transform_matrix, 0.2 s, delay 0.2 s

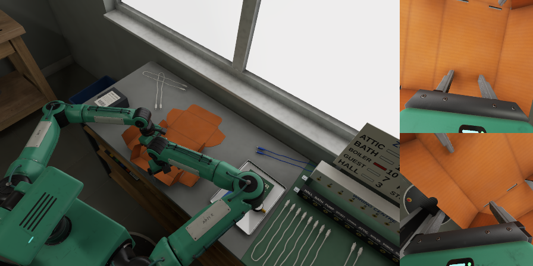R 467 -58 852, 5 -4 -100, 84 -54 6, 110. L 569 60 817, -2 -30 -95, -100 9 0, 60. Base. Camera 47 -413 1888, 54 26 -80, 47 -88 4
right matrix: 0.546 0.837 0.048 0.467 0.838 -0.544 -0.043 -0.058 -0.010 0.064 -0.998 0.852; gripper: 0.110
left matrix: -0.088 -0.996 -0.024 0.569 -0.950 0.091 -0.298 0.060 0.299 -0.003 -0.954 0.817; gripper: 0.060
base: 0.000 0.000 0.000

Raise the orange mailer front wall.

right matrix: 0.553 0.831 0.056 0.494 0.833 -0.551 -0.044 -0.060 -0.006 0.071 -0.997 0.870
left matrix: -0.090 -0.996 -0.023 0.569 -0.951 0.093 -0.294 0.061 0.295 -0.005 -0.955 0.805
